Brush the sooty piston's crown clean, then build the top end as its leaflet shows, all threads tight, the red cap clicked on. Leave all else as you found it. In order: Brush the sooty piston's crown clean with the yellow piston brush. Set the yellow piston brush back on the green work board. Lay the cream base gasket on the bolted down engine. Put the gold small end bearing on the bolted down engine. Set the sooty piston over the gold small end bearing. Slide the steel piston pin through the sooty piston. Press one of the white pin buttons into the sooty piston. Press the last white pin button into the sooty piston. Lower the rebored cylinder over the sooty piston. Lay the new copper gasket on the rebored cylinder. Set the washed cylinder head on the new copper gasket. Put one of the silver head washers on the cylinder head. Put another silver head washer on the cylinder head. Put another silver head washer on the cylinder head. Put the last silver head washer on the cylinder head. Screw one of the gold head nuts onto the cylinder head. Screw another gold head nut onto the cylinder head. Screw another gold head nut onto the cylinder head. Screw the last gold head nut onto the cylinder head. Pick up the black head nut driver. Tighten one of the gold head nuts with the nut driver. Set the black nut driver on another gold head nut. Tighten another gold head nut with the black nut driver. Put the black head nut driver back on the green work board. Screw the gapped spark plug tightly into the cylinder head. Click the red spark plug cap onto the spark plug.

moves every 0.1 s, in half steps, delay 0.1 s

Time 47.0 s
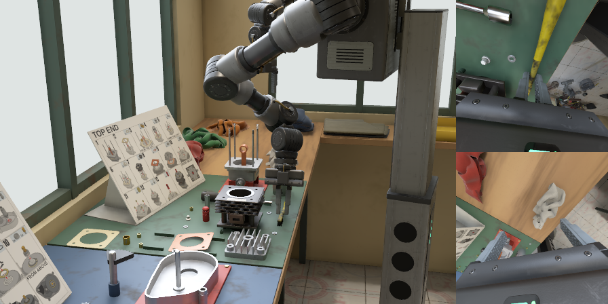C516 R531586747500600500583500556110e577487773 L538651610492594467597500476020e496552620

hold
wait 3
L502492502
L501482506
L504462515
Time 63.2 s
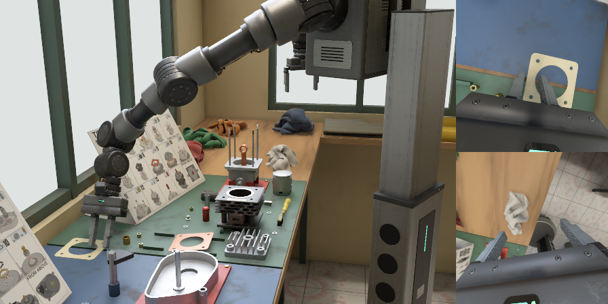C516 R571586764500600500596500528110e623487775 L414652561488587451403500524030e466549588

hold
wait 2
L500502500
hold
hold
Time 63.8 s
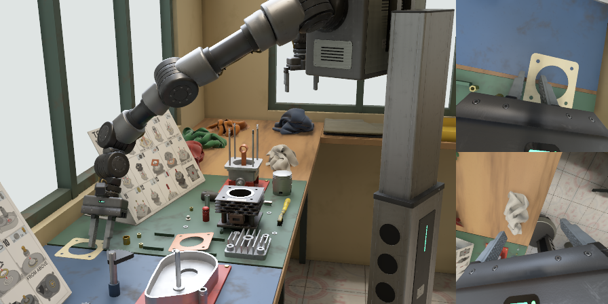C516 R571586764500600500596500528110e623487775 L414653561488587451403500524030e466550588

L500502500
L500504500
hold
L500502500
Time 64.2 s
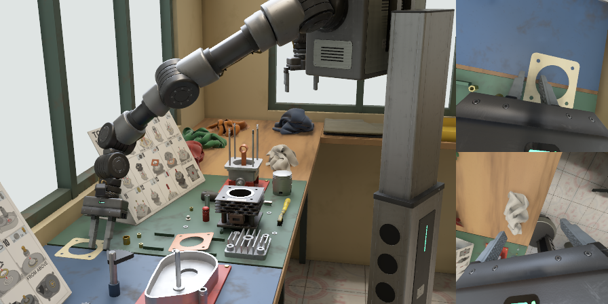C516 R571586764500600500596500528110e623487775 L414653561488587452403500524030e467551589

L500502500
hold
L500502500
hold
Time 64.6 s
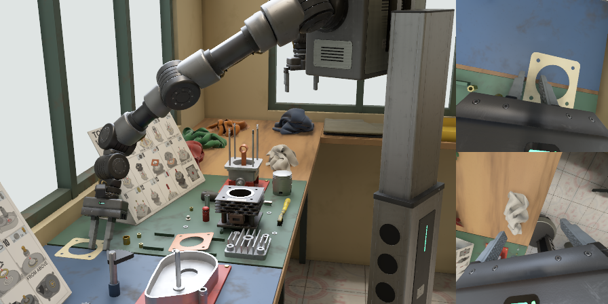C516 R571586764500600500596500528110e623487775 L414654561488587451403500524030e467552589

hold
L500500500
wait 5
L502500500500500500486
hold
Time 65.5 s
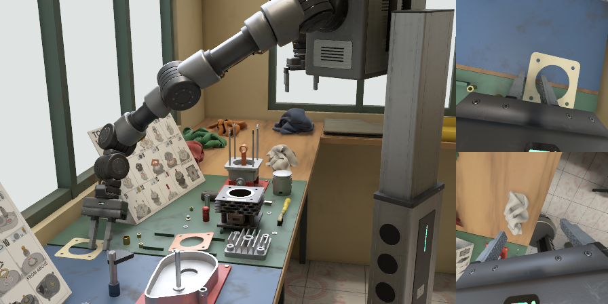C516 R571586764500600500596500528110e623487775 L414654561488587451403500524029e468552590

hold
hold
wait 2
L500490500
L500476500
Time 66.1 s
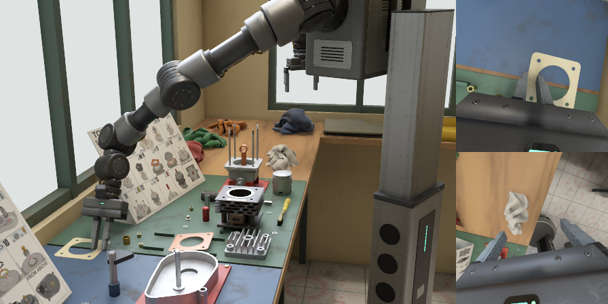C516 R571586764500600500596500528110e623487775 L414654561488587451403500524017e467551589

L500452500500498500500
L500430500
L500404500
L500386498
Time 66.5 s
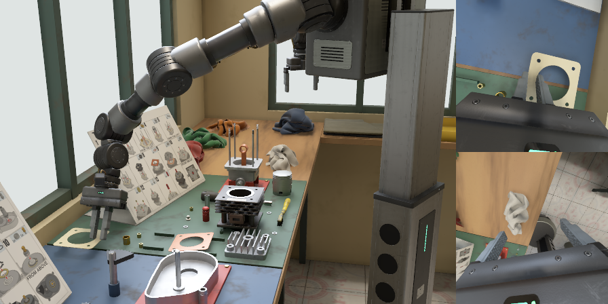C516 R571586764500600500596500528110e623487775 L414644561488586451403500523017e463542582

L500376500
L500372498
L500372500
L500372498
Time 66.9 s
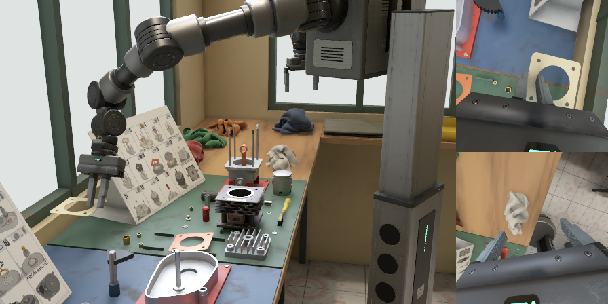C516 R571586764500600500596500528110e623487775 L414621561488587452403499524017e459523569

L500374500e500424464
L500372500e499414476
Re500500500 L502374500e502406486
L502376500e505398493
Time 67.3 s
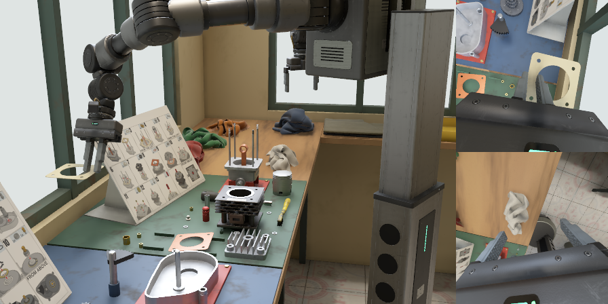C516 R571586764500600500596500528110e623487775 L414595561488587452403499524017e459504560

L502392500e506404503
L500406498e507414507
L500434498e507440505
L500458498e505460505
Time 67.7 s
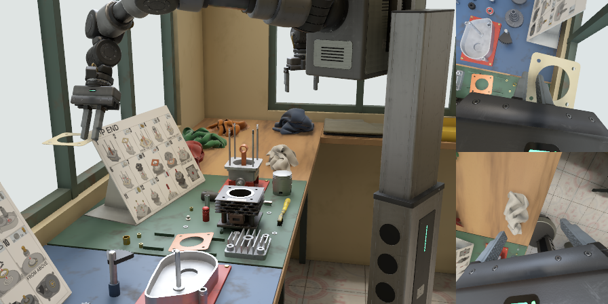C516 R571586764500600500596500528110e623487775 L414578561488587452403500523017e460491559

L498480500
L498492500
hold
hold
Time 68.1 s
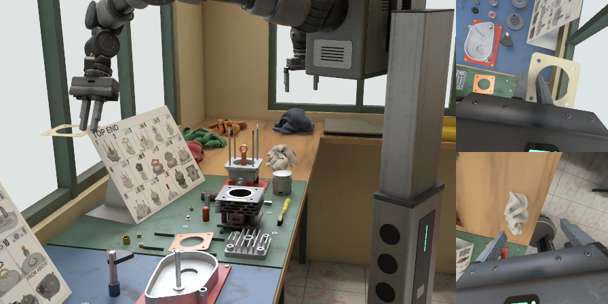C516 R571586764500600500596500528110e623487775 L414574561488587451403500523017e461486560

B500500504
B500500517
L500500498 B500500536
R496498498 L501502494 B500500553
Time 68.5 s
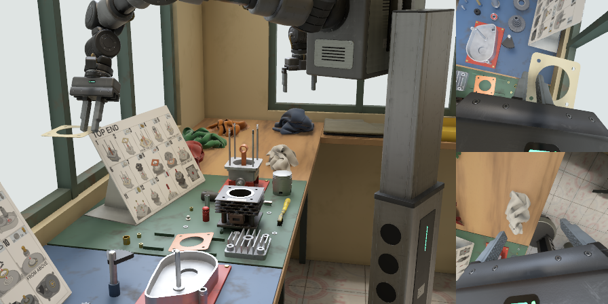C516 R565587763500600500595500533110e616487776 L418574553491586450402500519017e464486554

L499504490 B500500563
R495498493 B500500567
B500500567
B500500557
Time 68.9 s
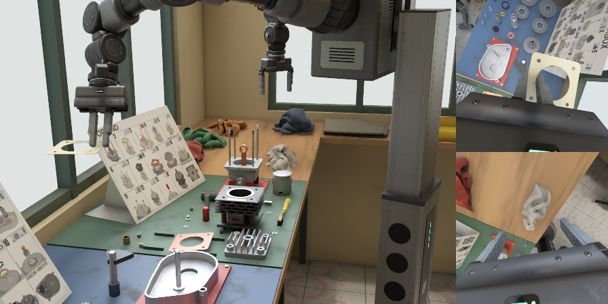C516 R542586753500600500588500548110e595487775 L431575522499587450400500502017e475486534

B500500542
R504500504 L501496506 B500500524
hold
R503500506 L497498508
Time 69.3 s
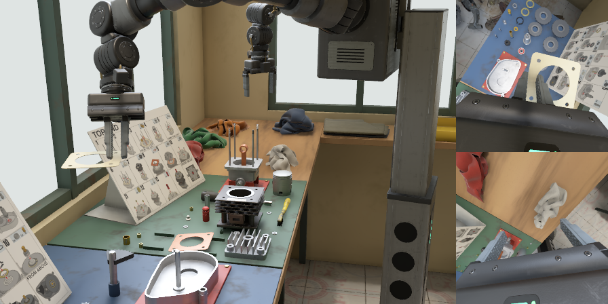C516 R529586746500600501582500557110e575487772 L443574504504587450400500492017e488486518

R504502504
hold
hold
hold
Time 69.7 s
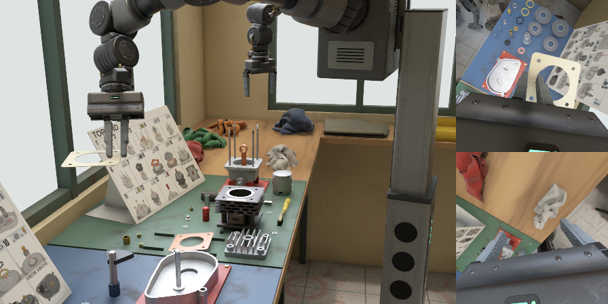C516 R530587747500600500583500556110e576487773 L443574505504587450400500492017e487486518

L500510500
L502520502500502500500
L501542506500504498500
L503562506502506496500
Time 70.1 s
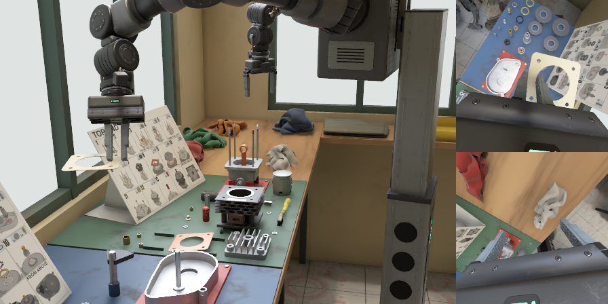C516 R530586746500600500583500556110e576487773 L443577505504587450400500493017e487487519

L503590508505508495500e487558505
L505606513505512495500e487572505
L511614525509524489500e494578497
Re500498500 L519606541514540482500e501568494
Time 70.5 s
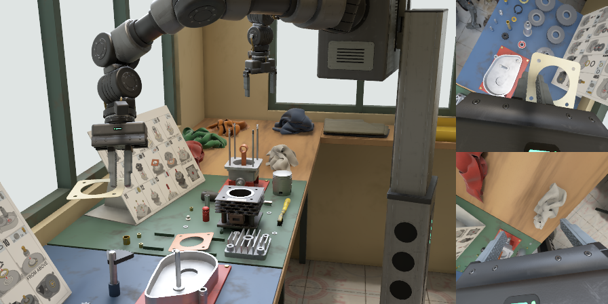C516 R530586746500600500583500556110e576487773 L443594507504587452400504499017e484496520

L529582560523556475500e510550485
L534554574526568471500e512522485
L537530583530574471500e510508483
L539520583530578471500e510506483
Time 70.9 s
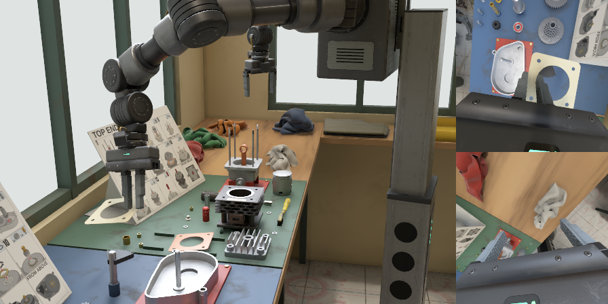C516 R529586746500600500583500556110e576487773 L448608519503593463409518536017e485506519

L539516581529578473500e514504482
L537516581529580477500
L537516581528580481500e512510485
L539518579528580483500e512516485
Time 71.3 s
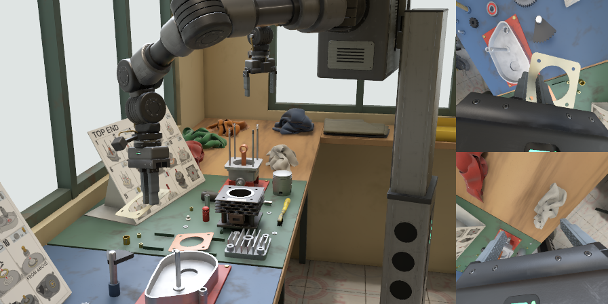C516 R530587746500600500583500556110e576487773 L456612536504598481448519583017e487507515

L537516579528580485500e512514487
L537514581529582489500e505508495
L537514583531582492500e500504500
L539516583531582496500
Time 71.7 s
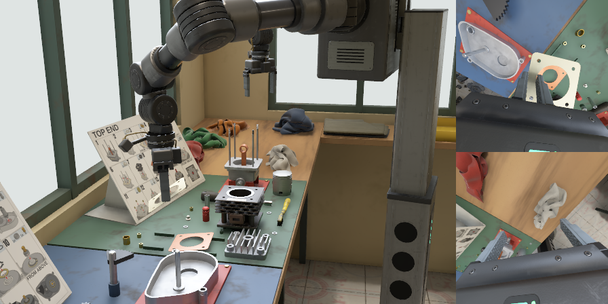C516 R530586746500600500583500556110e576487773 L463615551505600496499504600017e488509514

L539516581530580500500
L539512581530582503500
L537512581531580508500
L537512581531580510500
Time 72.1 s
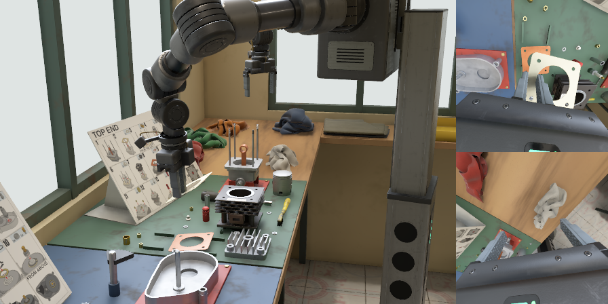C516 R530587746500600500583500556110e576487773 L469617564506599510544488589017e488510514

L537512581533580512500
L537512583532580516500e493512511
L537512581532578520500
L537510579531578524500
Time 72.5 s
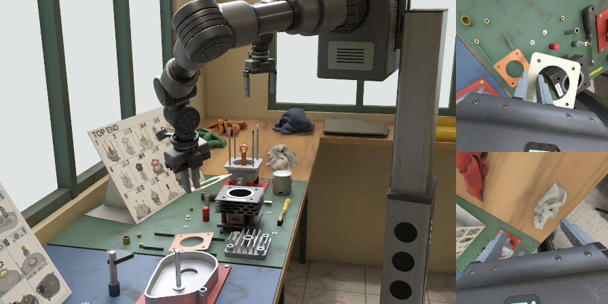C516 R530587746500600500583500556110e576487773 L476620580508596527583479552017e488513516

L537510579531578526500
L535508579533574528500
L534508572529566526500
L531510560525558523500
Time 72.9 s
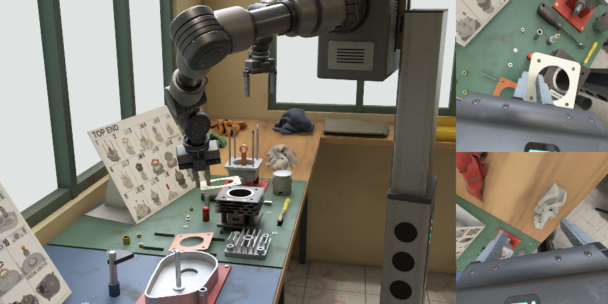C516 R530586746500600500583500556110e576487773 L483621595509590542599489502017e486517519

L519520541518540516500
L512530521511522509500
L505528509
L502522502
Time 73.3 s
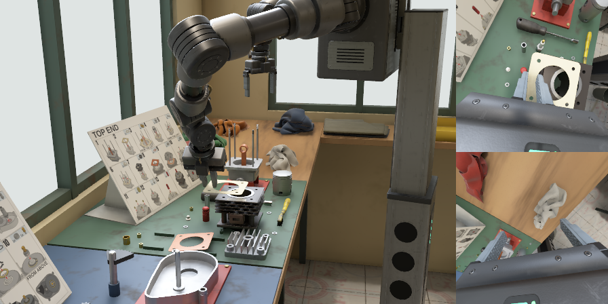C516 R530587747500600500583500556110e576487773 L486625602511587549597500478017e485522522

L500516498
L500512498
L500506500
hold
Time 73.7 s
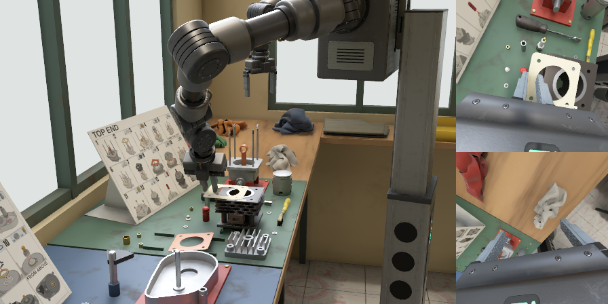C516 R530586746500600500583500556110e576487773 L486628602511587549598500478017e485524523

hold
hold
L500500500500500500506
hold
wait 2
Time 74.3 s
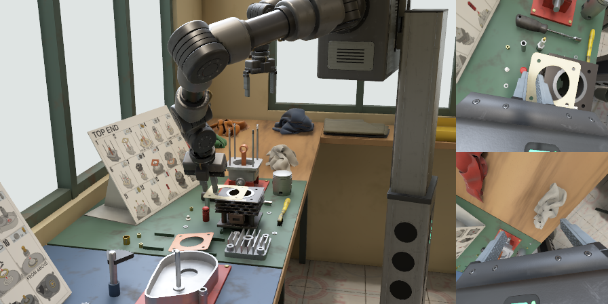C516 R530587746500600500583500556110e576487773 L486628602511587549598500478023e484524523

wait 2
L498492496
L499484492498500500506e498482496
L497472488490500503500
L499464490477500505500
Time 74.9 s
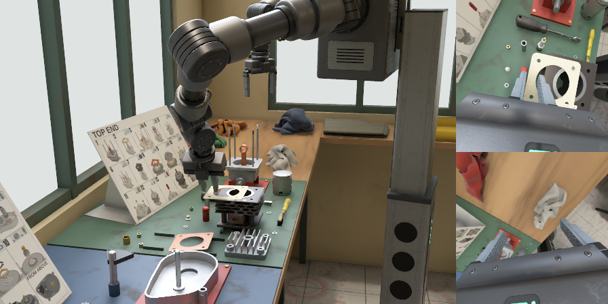C516 R530587746500600500583500556110e576487773 L486627602511587549598500478023e485523523

L500464498459500509500
L503466506444500512500
L501470508442502513500e438470634
L499474508448502512500e450480635
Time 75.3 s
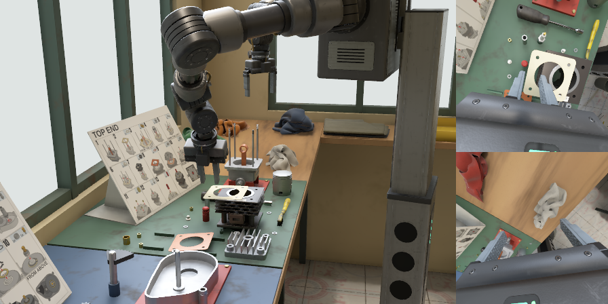C516 R530586746500600501583500556110e576487773 L487620601506597524598500478029e475515538

L499482506461500509500e466490605
L500488502475500507500e479492576
L500494498488500503500
L500498498494500501500
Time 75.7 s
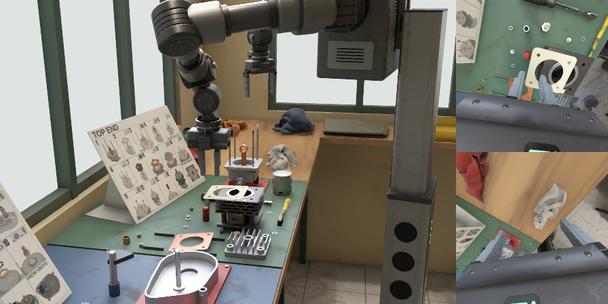C516 R530587747500600500583500556110e576487773 L486617602500600502597500478029e471513551

hold
hold
hold
L500510500500500500495
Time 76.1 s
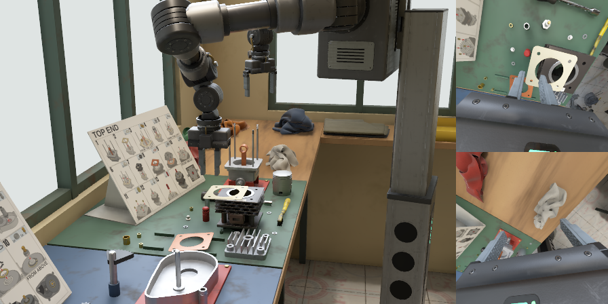C516 R530586746500600500583500556110e575487773 L486617602500600500597500478029e471513554

L500522498
L500538496
L500548498502502500500
L502546500
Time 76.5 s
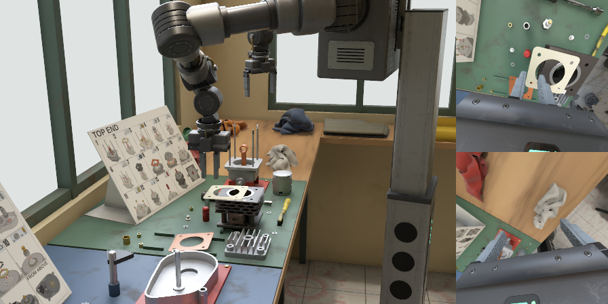C516 R530586746500600500583500556110e576487773 L486620601500600500597500478024e471515554

L502540500
L500526500500500500500
L500520500
L500512500
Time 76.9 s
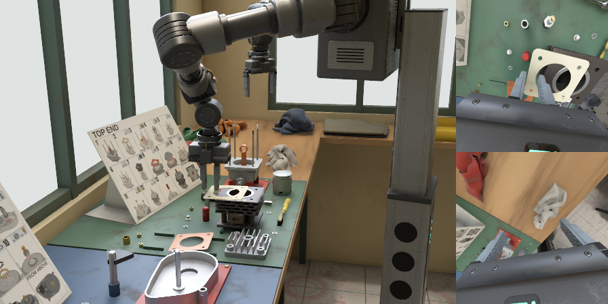C516 R530587747500600500583500556110e576487773 L486628601500600500597500477024e472521554

L502508500
hold
hold
L500500500500500500493
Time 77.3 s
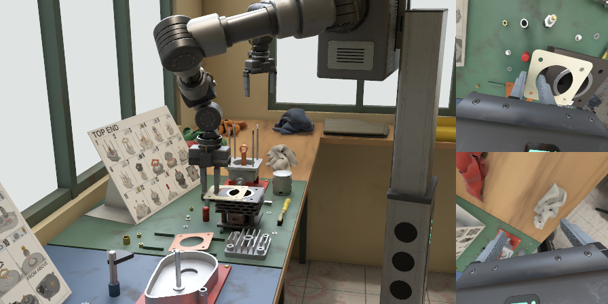C516 R530587747500600500583500556110e576487773 L486630601500600500597500477024e472523555

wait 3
L500500500500500500497
hold
hold
L500492500500500500496
L502482502500502500508
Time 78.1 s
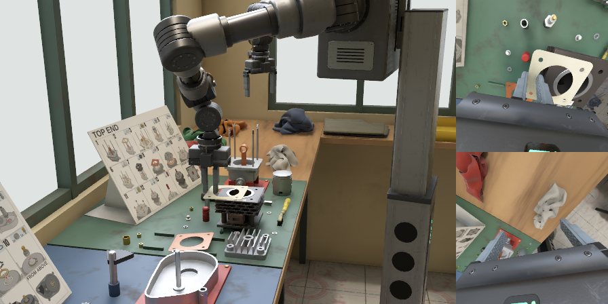C516 R530587746500600500583500556110e576487773 L486630601500600500597500477018e472523555

L505470511500512500500
L511462523500524500500
L519456545500544500500
L527452562500560500500e487464575
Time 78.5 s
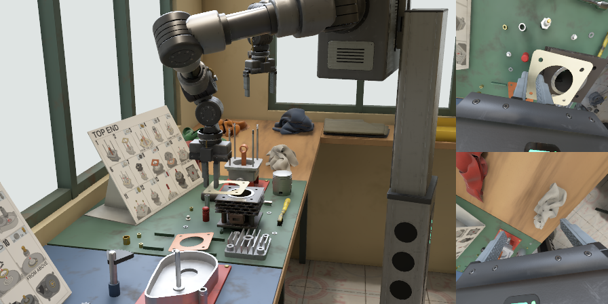C516 R530586746500600500583500556110e576487773 L487624604500600500595500467018e470518558

L534450574500574500500
L537446579498580500500
L537444581500582500500
L535446581500580500500
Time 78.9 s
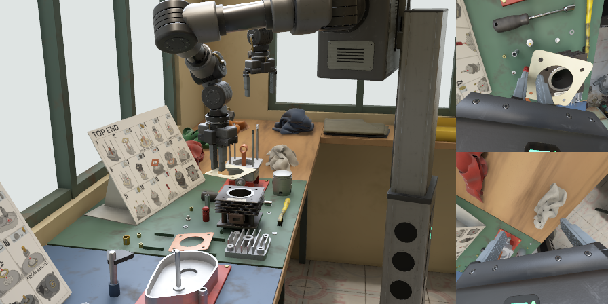C516 R530587747500600500583500556110e575487773 L493616616500600500573500432018e469513571

L537446581500582500500
L537446579498582500500
L535448577500578500500
L532450572500572500500e521452581
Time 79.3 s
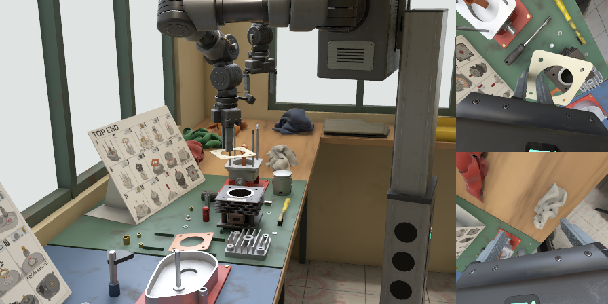C516 R530586746500600500583500556110e575487773 L499606631500600500528500404018e470505589

L529458562500562500500
L522466551500550498500
L516476534500536498500
L510486521500522498500
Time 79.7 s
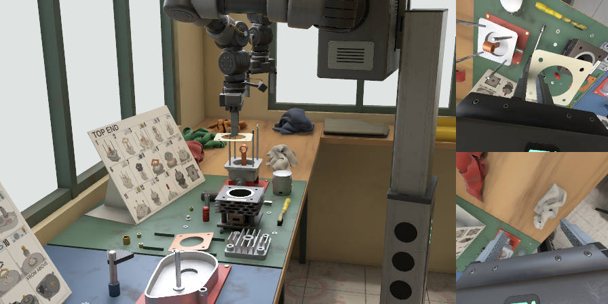C516 R530587747500600500583500556110e575487773 L505598643500600500487500401018e473497602

L503494508500510500500
hold
L500498500
hold
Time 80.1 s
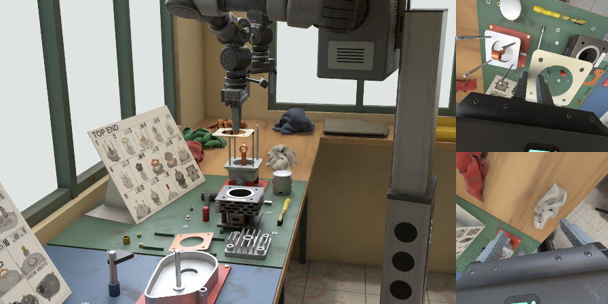C516 R530587747500600500583500556110e576487773 L506596646500600500477500403018e474496604

hold
L503500508
L506502521
L511502544502500500500
L517500564
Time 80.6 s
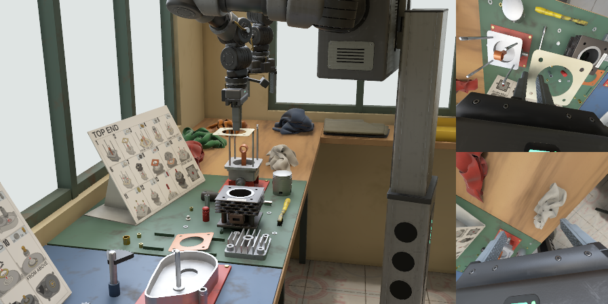C516 R530586746500600500583500556110e576487773 L507596649500600500477500403018e475496608

L520500585504500500500
L523500595
L525502600504502500500
L527502600504502500500
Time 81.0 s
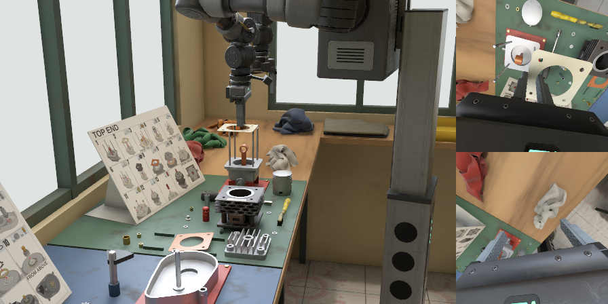C516 R530587747500600500583500556110e576487773 L511596666500600502477502403018e481497621

L524502591504500500500
L519502577504500500500
L512508552
L507514529
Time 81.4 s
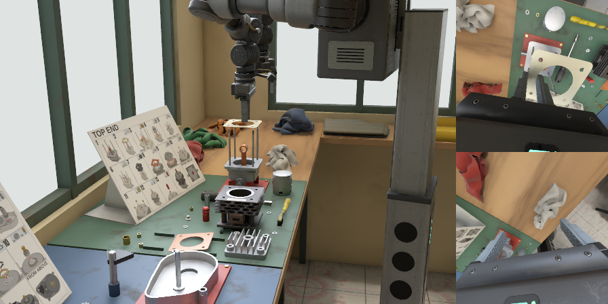C516 R530587747500600500583500556110e576487773 L514597680500600503476503403018e487499630

L503516510
L500514502
L500514498
L500512498
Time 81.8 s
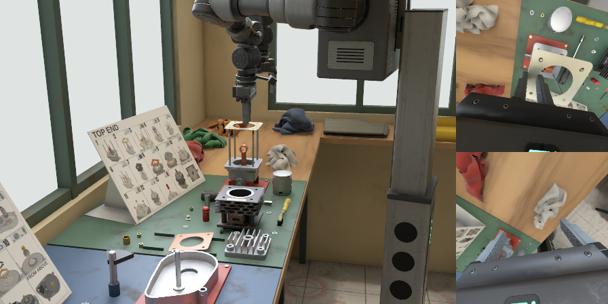C516 R530587746500600500583500556110e576487773 L515599683500600504476504403018e490501633

L500510500
L500508500
L500508500
L500506498
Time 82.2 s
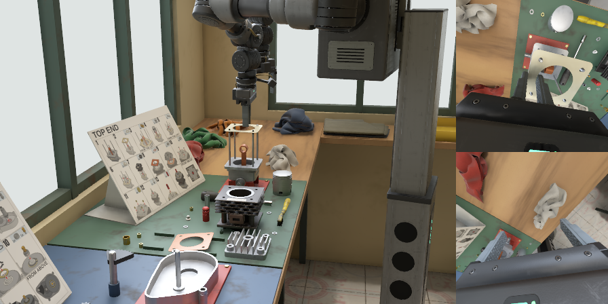C516 R530587747500600500583500556110e576487773 L515601683500600504476504403018e490503633

hold
hold
L500500500
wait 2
L500508500500498498500
L500518498
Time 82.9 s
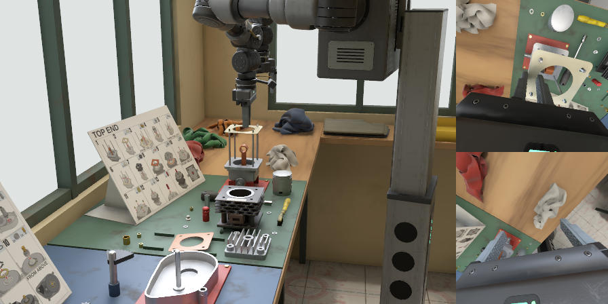C516 R530587747500600500583500556110e576487773 L515602683500600504476504403018e490503633

L498532498
L498542500
L500550500
L500552500
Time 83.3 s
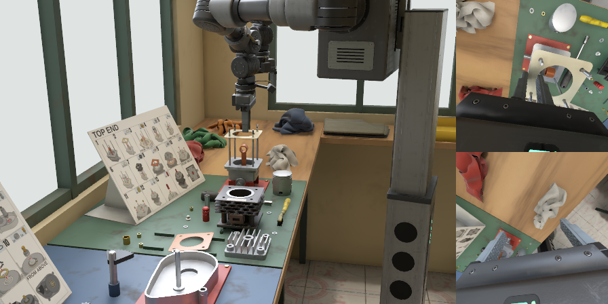C516 R530587746500600500583500556110e576487773 L514607683501600504477504403018e490507633

L500552500
L500552500
L502542498
L500530500
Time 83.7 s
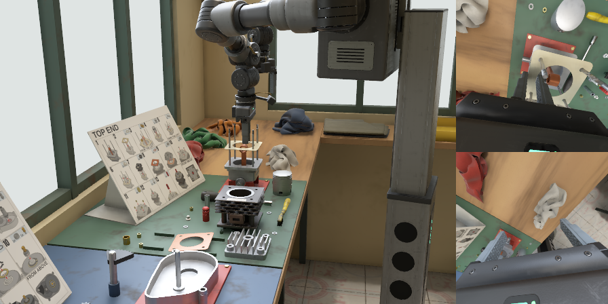C516 R530587747500600500583500556110e576487773 L515618683501600504477504403018e492516634

L500514500
hold
L500500498
L500500498
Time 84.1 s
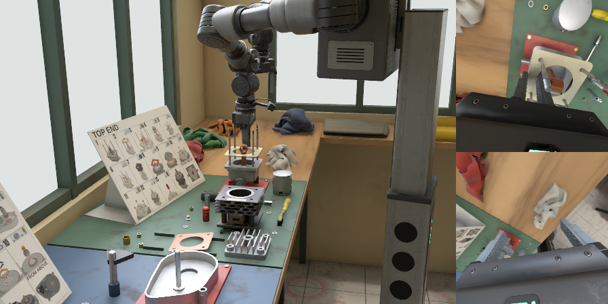C516 R530587747500600500583500556110e576487773 L515621683501600504477504403018e492517634

hold
hold
L500500500500500500510
L500500500500500500507
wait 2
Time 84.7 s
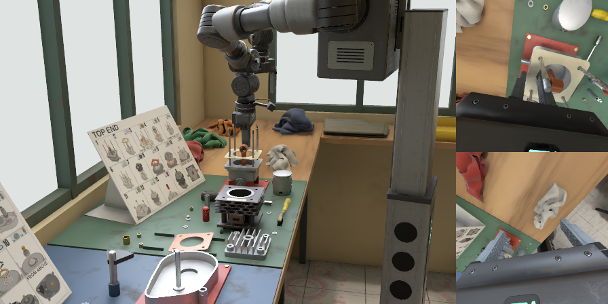C516 R530587747500600500583500556110e576487773 L515621683501600504477504403028e492517634

hold
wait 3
L500490498
L500476498
L500454498
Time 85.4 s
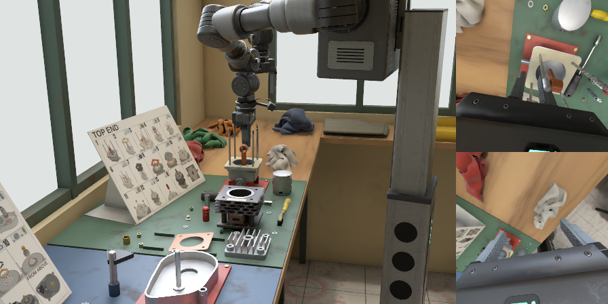C516 R530587747500600500583500556110e576487773 L515619683501600504477504403025e492516634

L500436498
L500422496
L497416494500500500505
L488422482500494500500
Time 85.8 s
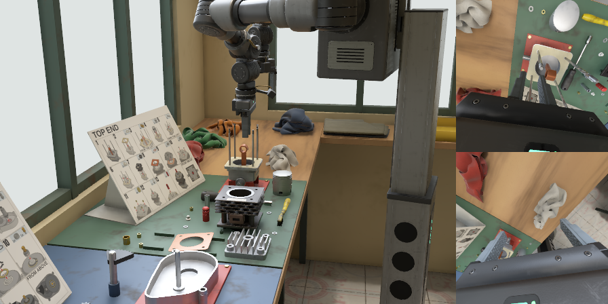C516 R530587747500600500583500556110e576487773 L515608682501600504477504403025e490509633

L478434467500488500500
L457460441498476498500
L437480418498468498500
L423498400498460498500
